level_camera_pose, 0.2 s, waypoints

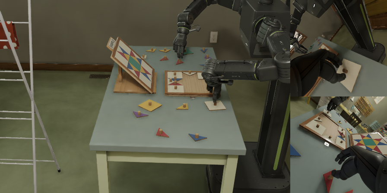R 201 742 1823, 0 100 -1, -35 -1 -94, 25, tips 12 20 104, 20 58 105, 5 58 105, -8 34 55, -18 33 50. L 309 757 1365, 0 100 0, -35 0 -94, 25, tips 13 -21 104, 20 -58 105, 5 -58 105, -8 -34 55, -18 -33 50. Base. Camera 797, 0 48 88, 100 0 0
R550686706500600499465499406025t500500500i500500500m500500500r500500500l500500500 L577689591500600500465500406025t500500500i500500500m500500500r500500500l500500500 B500500500

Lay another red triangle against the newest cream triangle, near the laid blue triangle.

R549688711500600500460500409025r500500499l500500499
